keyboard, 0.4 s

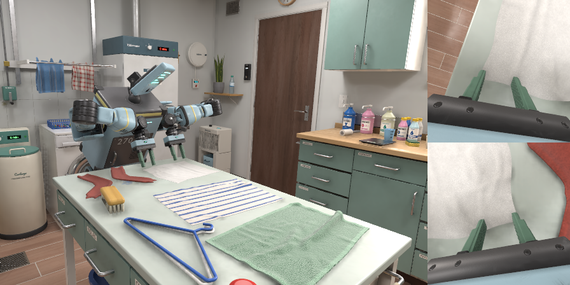R -312 413 1475, 30 91 -29, -68 -1 -73, 50. L -173 410 1617, 32 90 -29, -68 1 -73, 50. Base. Camera 1300, 1 20 98, 100 -3 0

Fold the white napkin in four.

R> f6 L> f6
